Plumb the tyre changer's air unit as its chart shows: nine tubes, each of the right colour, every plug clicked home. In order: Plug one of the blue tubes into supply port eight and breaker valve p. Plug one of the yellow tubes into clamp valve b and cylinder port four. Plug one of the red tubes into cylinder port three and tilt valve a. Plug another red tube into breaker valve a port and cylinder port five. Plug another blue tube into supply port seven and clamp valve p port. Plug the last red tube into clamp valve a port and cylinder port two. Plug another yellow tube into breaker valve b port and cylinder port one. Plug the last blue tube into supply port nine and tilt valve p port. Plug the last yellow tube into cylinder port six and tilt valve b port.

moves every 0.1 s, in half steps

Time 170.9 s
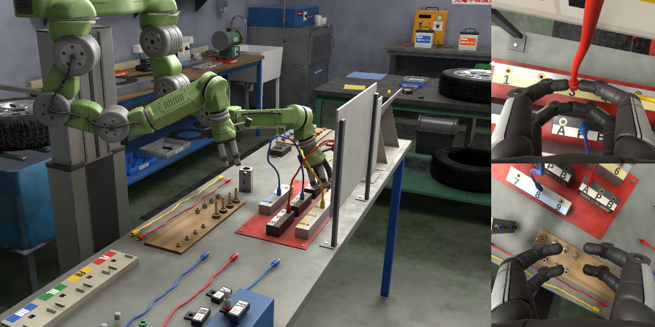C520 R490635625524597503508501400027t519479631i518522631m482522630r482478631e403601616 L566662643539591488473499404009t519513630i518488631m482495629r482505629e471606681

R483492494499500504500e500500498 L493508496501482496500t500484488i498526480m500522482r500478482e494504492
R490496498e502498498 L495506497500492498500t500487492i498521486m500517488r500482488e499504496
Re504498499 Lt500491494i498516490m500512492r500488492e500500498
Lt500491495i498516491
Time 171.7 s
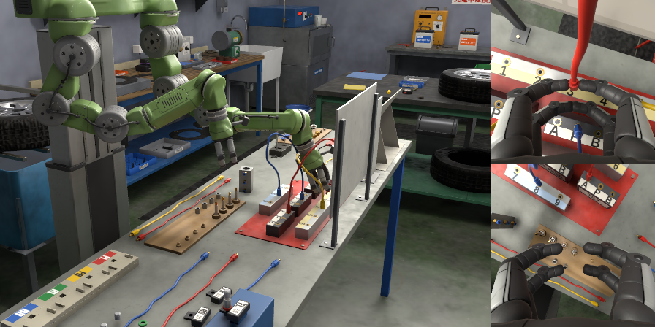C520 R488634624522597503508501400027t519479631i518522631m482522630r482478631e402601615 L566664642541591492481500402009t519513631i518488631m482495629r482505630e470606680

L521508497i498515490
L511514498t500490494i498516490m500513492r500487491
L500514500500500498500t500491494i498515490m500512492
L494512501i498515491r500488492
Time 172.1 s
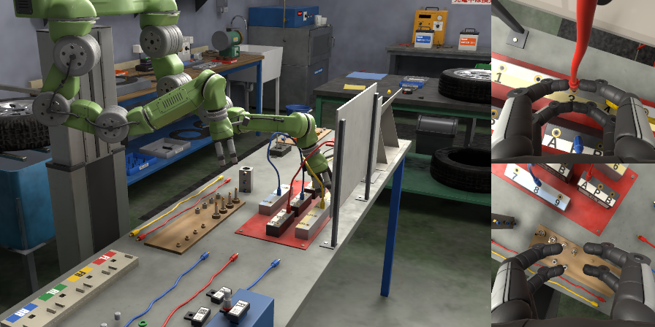C520 R488634624522597503508501400027t519479631i518522631m482522630r482478631e402601615 L570667642541591492482500402009t519513630i518488631m482495629r482505630e474605679

L494506501i498515491
Li498515491
Li498515491
Li498515491
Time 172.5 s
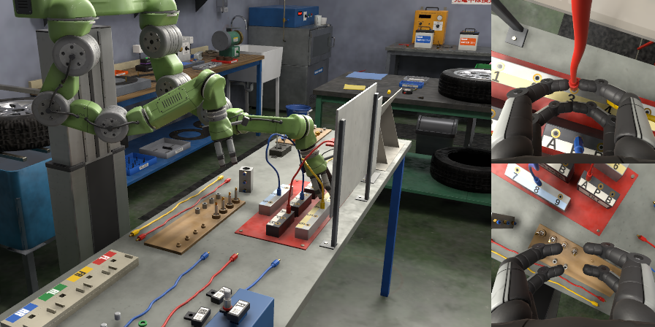C520 R488634624522597503508501400027t519479631i518522631m482522630r482478631e402601615 L569668642542591492482500402009t519513630i518488631m482495629r482505630e473606679

Li498515491
Li498515491
Li498515491
L498498502i498515491
Li498515491
Li498515491
Li498515491
Li498515491
Li498515491
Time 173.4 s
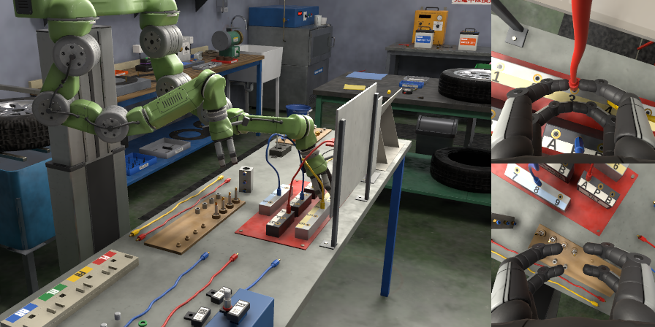C520 R488634624522597503508501400027t519479631i518522631m482522630r482478631e402601615 L569668642542591492482500402009t519513630i518488631m482495629r482505630e473606679

L496502499i498515491
L494506499i498515491
L494510499i498515491
L492508500502500502500i499515491
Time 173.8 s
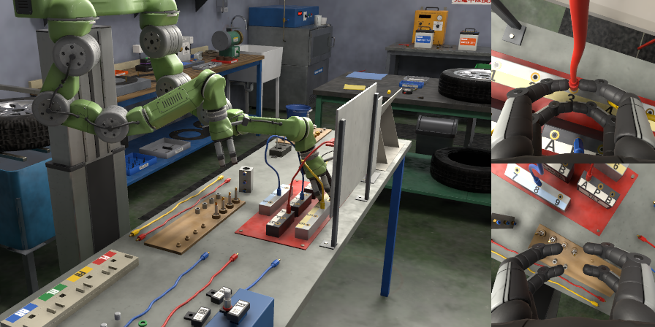C520 R488634624522597503508501400027t519479631i518522631m482522630r482478631e402601615 L569669642541591493482500402009t519513630i518488631m482495629r482505630e473606679

L487502501502500511500i499515491
L484498500503500521500i499515491
L481498502504500528500t499491495i499515491
L483500502506500530500i499516491r500487492
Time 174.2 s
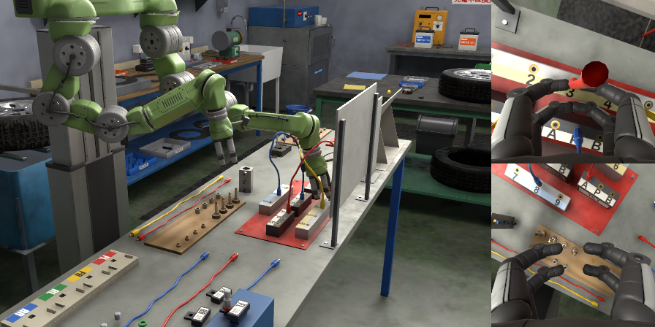C520 R488634624522597502508501400027t519479631i518522631m482522630r482478631e402601615 L565669642527596495482500402009t519513630i518488631m482495629r482505630e477602678

L490498500507500532500t499490494i499516490m500513491r500487491
L494498499506500530500t500491495i499515491m500512493r500488492
L498498500504500519500i499516490m500513492r500487491
Lt500489493i499518489m500515490r500485490
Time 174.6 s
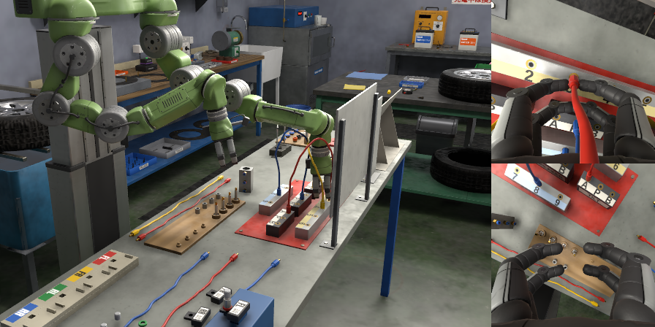C520 R488634624522597502508501400027t519479631i518522631m482522630r482478631e402601615 L565669642511599498483500402009t519513630i518488631m482495629r482505630e488591674

L498500500t500487492i499521487m500517488r500482487
Lt500485490i499523484m500520485r500480484
Lt500483489i499526481m500522483r500477482
Lt500482487i499528478m500525480r500475479
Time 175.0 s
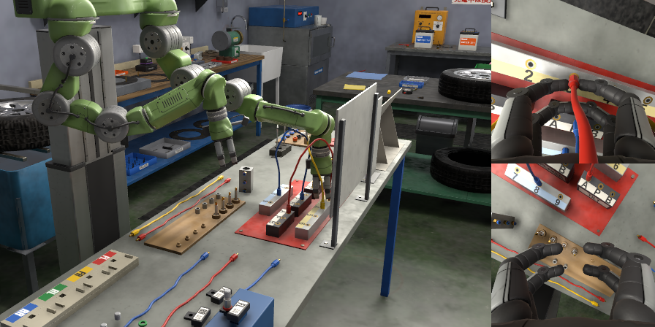C520 R488634624522597503508501400027t519479631i518522631m482522630r482478631e402601615 L565669642510600498483500402009t519513630i518488631m482495629r482505630e489590674

L498500500t499481486i499529477m500526478r500474478
L498506500i499529477
L498510502i499529477
L493514503
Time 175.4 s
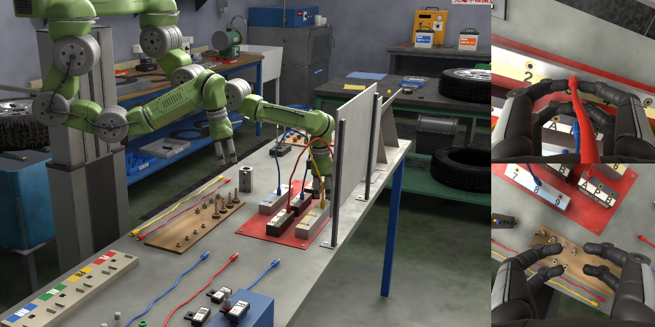C520 R488634624522597503508501400027t519479631i518522631m482522630r482478631e402601615 L565670642511599498483500402009t517513630i518488630m482495629r482505629e489590674

L491520504
L489524504
L487526505
L487528505i499529479
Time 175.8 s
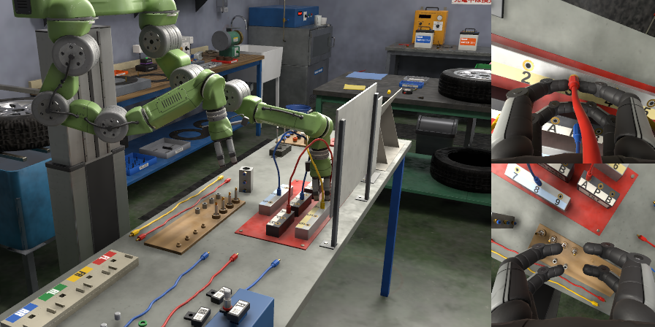C520 R488634624522597503508501400027t519479631i518522631m482522630r482478631e402601615 L565672642512599498483500402009t517513629i518488630m482495629r482505629e489591674

L488524506i499529479
Li499529479
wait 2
L489518504
L491512504
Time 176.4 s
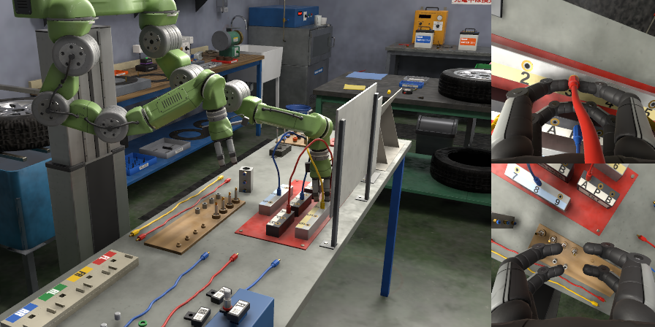C520 R488634624522597503508501400027t519479631i518522631m482522630r482478631e402601615 L565672642512599498483500402009t517513629i518488630m482495629r482505629e489592674

L493506503
L495502503
L496498501
hold
